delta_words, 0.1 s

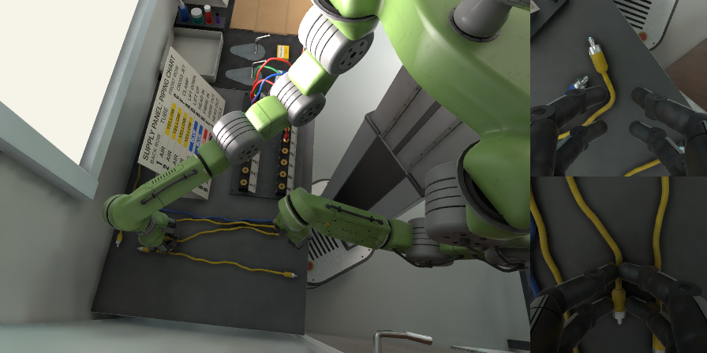R -258 957 199, 15 99 -3, -17 0 -98, 0, tips 18 -6 146, 18 7 146, -18 13 147, -18 -12 147. L 102 924 213, 3 100 3, 68 0 -73, 21, tips 18 18 146, 18 -18 147, -18 -18 147, -18 18 147. Base. Camera 1776, 3 92 39, 100 -3 0

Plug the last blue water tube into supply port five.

R right 2 near 1 cw 1t500503499i500497499m500494498r500506498 L right 3 up 1 away 5 ccw 7 open 1t500500500i500499500m500499500r500500500 B500500500
